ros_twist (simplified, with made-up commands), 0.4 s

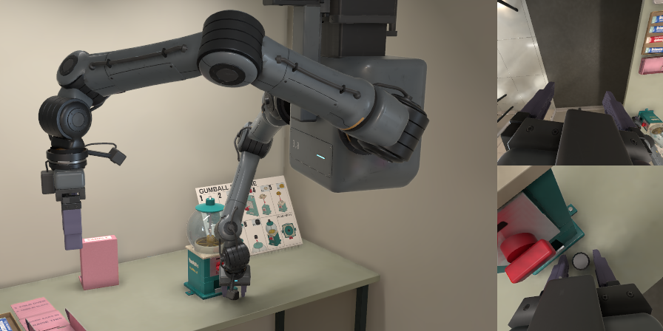R 93 -539 23, -14 -56 -82, -97 25 0, 48. L 595 109 493, 0 0 -100, 0 -100 0, 94. Base. Camera 626 1193 864, -31 -92 -23, -95 31 1

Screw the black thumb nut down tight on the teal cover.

right_twist: {linear: {x: 0.000, y: -0.001, z: -0.003}, angular: {x: 0.00, y: 0.00, z: 0.00}}
right_gripper: {position: 0.025}
left_twist: {linear: {x: 0.000, y: 0.000, z: 0.000}, angular: {x: 0.00, y: 0.00, z: 0.00}}
left_gripper: {position: 0.094}
cmd_vel: {linear: {x: 0.000, y: 0.000}, angular: {z: 0.000}}
